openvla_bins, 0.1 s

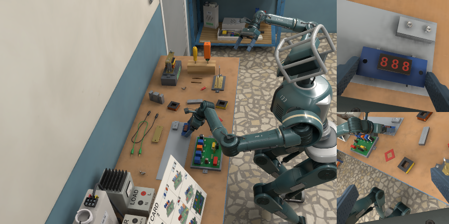R 429 -372 1913, -48 88 3, -43 -27 86, 110. L 113 94 1874, -44 58 69, 21 -68 70, 99. Base. Camera 1357, -11 -73 -67

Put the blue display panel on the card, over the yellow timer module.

128 128 128 128 128 128 255 128 122 122 128 128 128 206 128 128 128
